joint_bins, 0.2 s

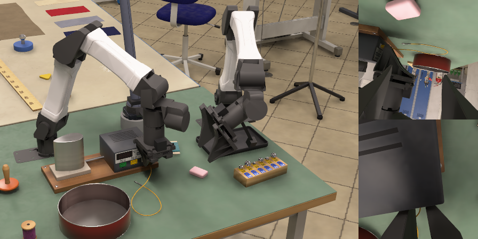R joints 43 19 101 59 90 38, 276 -62 42, 2 2 -100, -9 100 2, 15. L joints 19 12 104 46 38 -66, 371 75 102, -9 -81 -58, 100 -8 -3, 75. Camera 1617 -569 956, -80 36 -48, 39 92 3

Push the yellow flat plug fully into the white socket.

128 128 128 129 128 128 107 128 128 128 128 128 128 255
